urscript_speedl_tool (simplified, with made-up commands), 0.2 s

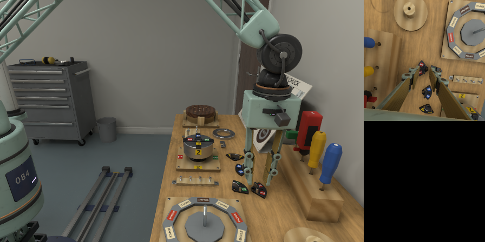R 220 389 542, 0 100 0, -100 0 8, 36. Camera 432, 0 38 93, 100 0 0

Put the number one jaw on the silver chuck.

speedl(in_tool([0.000, -0.004, 0.066, 0.04, 0.00, 0.00]), a=5)
rq_move(220)
